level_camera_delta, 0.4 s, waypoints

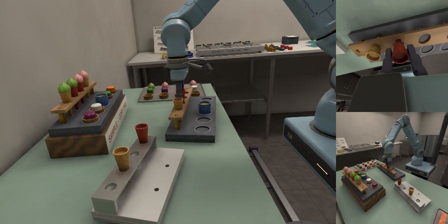R 21 226 710, 0 100 -1, 20 1 98, 31. Base. Camera 1186, -3 37 93, 100 8 0

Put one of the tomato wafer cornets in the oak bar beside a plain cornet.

R500514500500500500499 B500499500
